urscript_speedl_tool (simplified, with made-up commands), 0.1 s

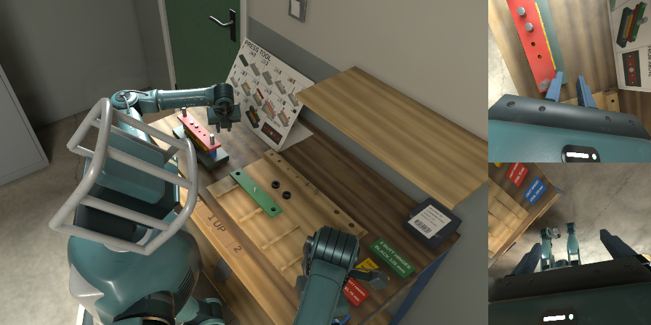R 137 718 322, 0 100 0, 14 0 -99, 110. L -72 913 1080, -5 94 35, 99 -1 16, 27. Base. Camera 1055, 0 71 70, 100 0 0

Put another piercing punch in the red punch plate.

right: speedl(in_tool([0.000, 0.000, 0.000, 0.00, 0.00, 0.00]), a=5)
right: rq_move(0)
left: speedl(in_tool([-0.134, 0.185, -0.042, -0.13, 0.00, 0.39]), a=5)
left: rq_move(191)
set_base([0.000, 0.000, 0.00])
